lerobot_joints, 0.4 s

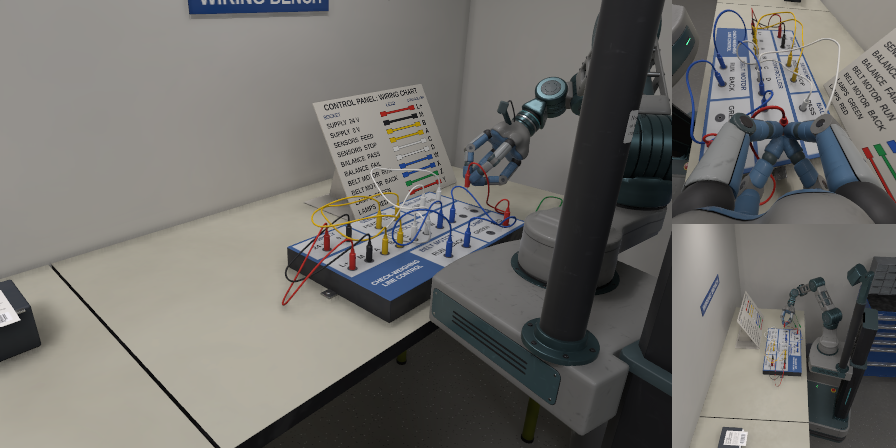R joints 85 -44 44 95 -75 50 56, 428 -162 941, 6 78 -62, 78 -42 -46, 3, tips 0 -14 155, 13 0 155, 0 8 152, -9 0 153. Torso joints 580. Base. Camera -371 663 1317, 79 -46 -41, -50 -86 0
{"j1.pos": 85.0, "j2.pos": -43.8, "j3.pos": 44.0, "j4.pos": 95.1, "j5.pos": -75.2, "j6.pos": 49.7, "j7.pos": 56.3, "grip.pos": 2, "thumb_x.pos": 0.0, "thumb_y.pos": -14.5, "thumb_z.pos": 154.8, "index_x.pos": 12.7, "index_y.pos": 0.0, "index_z.pos": 154.7, "middle_x.pos": 0.0, "middle_y.pos": 7.6, "middle_z.pos": 152.3, "ring_x.pos": -9.1, "ring_y.pos": 0.0, "ring_z.pos": 152.8, "t1.pos": 580.1, "forward.pos": 0.0, "left.pos": 0.0, "turn_left.pos": 0.0}

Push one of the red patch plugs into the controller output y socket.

{"j1.pos": 88.0, "j2.pos": -48.0, "j3.pos": 46.1, "j4.pos": 102.2, "j5.pos": -71.1, "j6.pos": 46.8, "j7.pos": 52.1, "grip.pos": 0, "thumb_x.pos": 0.0, "thumb_y.pos": 3.5, "thumb_z.pos": 143.8, "index_x.pos": -14.8, "index_y.pos": 0.0, "index_z.pos": 135.2, "middle_x.pos": 0.0, "middle_y.pos": -14.8, "middle_z.pos": 135.8, "ring_x.pos": 14.3, "ring_y.pos": 0.0, "ring_z.pos": 136.3, "t1.pos": 580.1, "forward.pos": -0.1, "left.pos": 0.0, "turn_left.pos": 0.0}
